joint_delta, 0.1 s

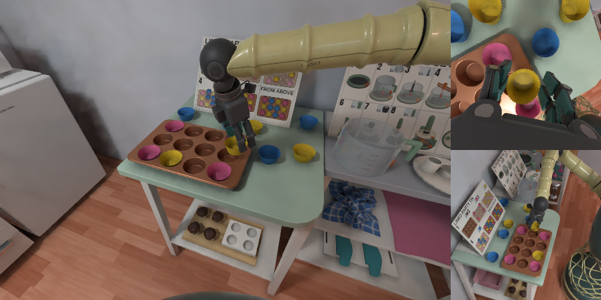R joints 120 21 77 113 107 91 -38, 604 46 901, 15 -22 -96, -82 -57 1, 62. Torso joints 409. Head 9 41. Camera 134 14 1265, 74 12 -66, 16 -99 0

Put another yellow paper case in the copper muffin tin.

R494478500485496492508499
